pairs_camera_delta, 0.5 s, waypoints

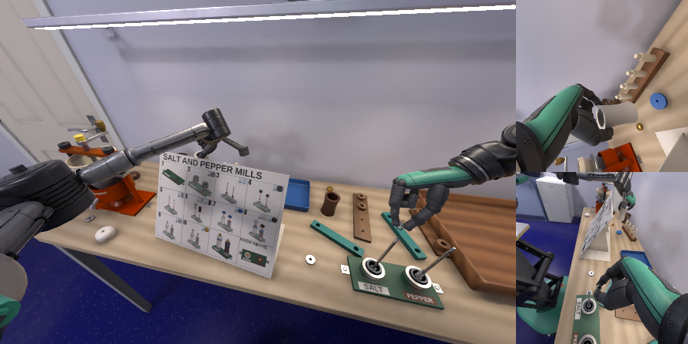R 304 105 363, -24 95 22, -84 -31 45, 0, tips 16 36 124, 18 56 126, 6 45 62, -10 43 56, -22 42 51. L -203 -59 622, -62 58 52, -10 60 -79, 28, tips 15 -17 124, 15 -74 125, 6 -45 62, -10 -43 56, -22 -42 51. Base. Camera 510, -2 -80 -60

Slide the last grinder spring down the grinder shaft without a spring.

R: position x=+0 y=+0 z=+0 grip=-1 thumb thumb_x=+3 thumb_y=+15 thumb_z=-5 index index_x=+2 index_y=-16 index_z=-6 middle middle_x=+0 middle_y=+0 middle_z=+0 ring ring_x=+0 ring_y=+0 ring_z=+0 little little_x=+0 little_y=+0 little_z=+0 | L: position x=+121 y=+8 z=-37 rotation rx=-0.1 ry=+2.8 rz=+2.1 grip=-15 thumb thumb_x=+1 thumb_y=-17 thumb_z=-3 index index_x=+2 index_y=+14 index_z=-3 middle middle_x=+0 middle_y=+1 middle_z=+1 ring ring_x=+0 ring_y=+0 ring_z=+0 little little_x=+1 little_y=+1 little_z=+1 | base forward=+0 left=+0 turn_left=+0.0
